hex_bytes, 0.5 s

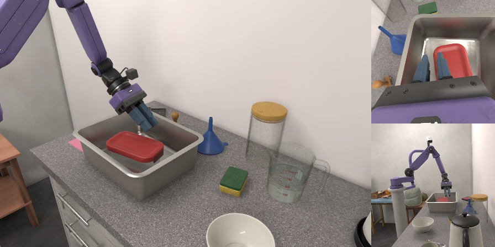R -101 394 710, 64 69 -35, -48 0 -88, 20. Camera 513, 0 48 88, 100 -1 0

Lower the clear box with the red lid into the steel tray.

9EF80762B80C7F5802000
